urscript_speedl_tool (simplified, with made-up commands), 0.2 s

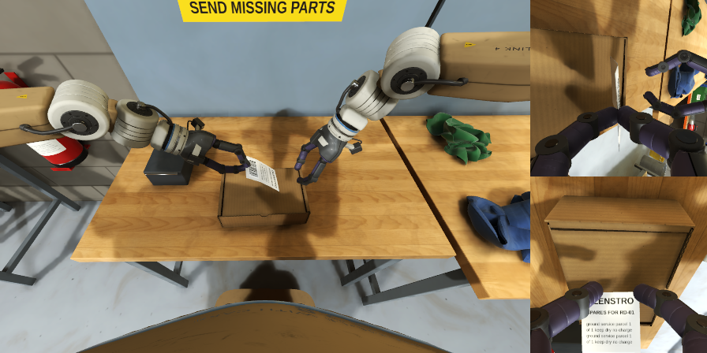R 92 410 324, -42 91 -3, 5 -1 -100, 26, tips 0 -22 146, 0 21 146. L -53 375 320, 79 61 10, 60 -80 9, 0, tips 0 6 145, 0 -6 146. Base. Head 0 53. Camera 560, 0 80 60, 100 0 0

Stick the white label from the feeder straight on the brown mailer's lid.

right: speedl(in_tool([0.002, -0.001, 0.000, 0.00, 0.00, 0.00]), a=5)
right: rq_move(202)
right: set_thumb([0.000, 0.000, 0.000])
right: set_index([0.000, 0.000, 0.000])
left: speedl(in_tool([-0.018, 0.026, 0.061, -0.13, -0.25, 0.22]), a=5)
left: rq_move(255)
left: set_thumb([0.000, 0.000, 0.000])
left: set_index([0.000, 0.000, 0.000])
set_base([0.000, 0.000, 0.00])
set_head([0.00, 0.00])
